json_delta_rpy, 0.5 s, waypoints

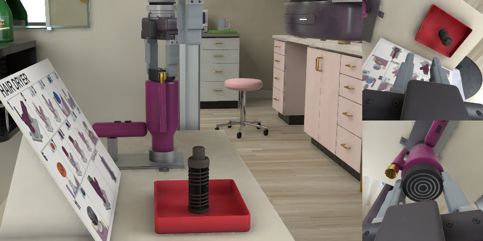R 463 -15 226, 1 0 -100, 61 -80 0, 62. L 417 233 313, 0 0 -100, -30 95 0, 30. Base. Camera 499 1253 361, -6 -98 -20, -100 7 0

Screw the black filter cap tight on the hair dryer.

{"right": {"position": {"x": 0.0, "y": -0.1, "z": 0.1}, "rotation": {"roll": -0.1, "pitch": 0.1, "yaw": -5.2}, "grip": 0.77}, "left": {"position": {"x": 0.0, "y": -0.2, "z": 0.1}, "rotation": {"roll": 0.1, "pitch": 0.0, "yaw": 0.0}}, "base": {"forward": -0.1, "left": 0.1, "turn_left": 0.0}}
